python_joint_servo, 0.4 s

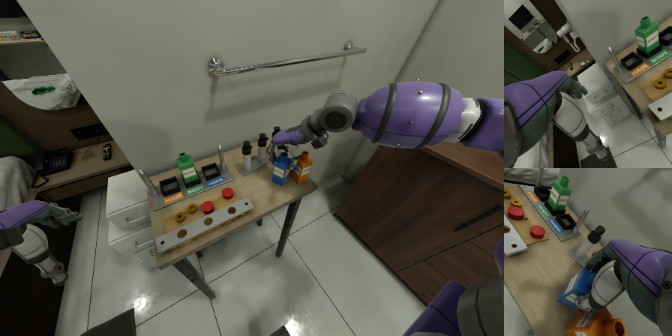R joints 118 84 -94 117 -102 46 -168, 484 -309 87, 0 0 -100, 91 42 0, 41, tips 15 15 124, 24 71 126, 6 72 126, -10 40 66. L joints 122 69 -88 140 55 -80 75, 448 197 141, 0 0 -100, -100 -1 0, 96, tips 15 12 123, 21 -106 124, 4 -106 125, -13 -107 122. Torso joints 327. Base. Head -29 45. Camera 185 -39 450, 62 -34 -70, -48 -88 0
right.servo_j([2.059, 1.469, -1.644, 2.048, -1.774, 0.798, -2.938])
right.gripper.move(0.041)
right.move_thumb(0.015, 0.015, 0.124)
right.move_index(0.024, 0.071, 0.126)
right.move_middle(0.006, 0.072, 0.126)
right.move_ring(-0.010, 0.040, 0.066)
left.servo_j([2.130, 1.205, -1.536, 2.446, 0.957, -1.395, 1.301])
left.gripper.move(0.096)
left.move_thumb(0.015, 0.012, 0.123)
left.move_index(0.021, -0.106, 0.124)
left.move_middle(0.004, -0.106, 0.125)
left.move_ring(-0.013, -0.107, 0.122)
torso.move(0.327)
base.move(0.000, 0.000, 0.000)
head.move(-0.499, 0.781)

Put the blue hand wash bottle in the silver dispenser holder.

right.servo_j([2.176, 1.411, -1.639, 2.123, -1.840, 0.933, -2.713])
right.gripper.move(0.024)
right.move_thumb(0.016, 0.033, 0.121)
right.move_index(0.023, 0.064, 0.124)
right.move_middle(0.006, 0.064, 0.123)
right.move_ring(-0.010, 0.040, 0.061)
left.servo_j([2.125, 1.205, -1.539, 2.445, 0.951, -1.392, 1.302])
torso.move(0.329)
